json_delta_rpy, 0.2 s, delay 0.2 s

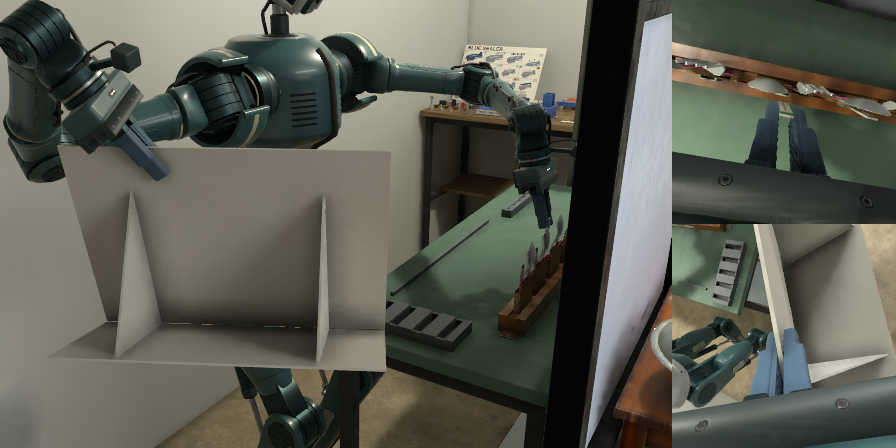R 259 -557 392, 37 46 -81, 47 -84 -26, 3. L 544 197 140, 26 -1 -97, -2 -100 0, 11. Base. Camera 914 -1136 623, -52 78 -34, 84 55 -1

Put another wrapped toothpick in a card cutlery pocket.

{"right": {"grip": 0.00}, "left": {"position": {"x": 4.6, "y": 0.3, "z": -2.8}, "rotation": {"roll": 0.2, "pitch": -0.2, "yaw": -0.2}, "grip": 0.08}}
